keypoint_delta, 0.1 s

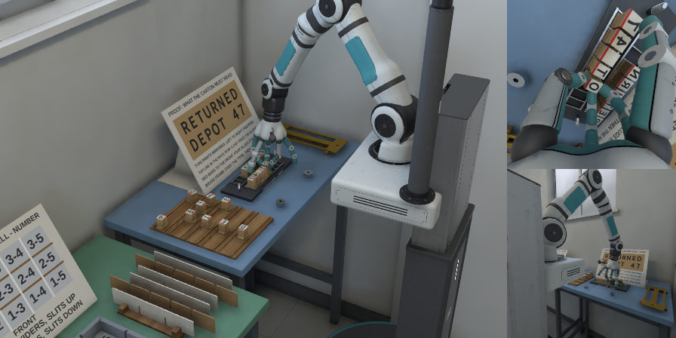R 35 1163 1980, -10 98 -16, -61 6 79, 20, tips 0 -18 147, 94 -31 142, 11 16 148, -10 14 146, -94 -31 142. Base. Camera 1220, 0 51 86, 100 1 0

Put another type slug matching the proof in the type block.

R500506499491501512509499489t500506497i499500500m495491495r501500500l500500501 B500500500
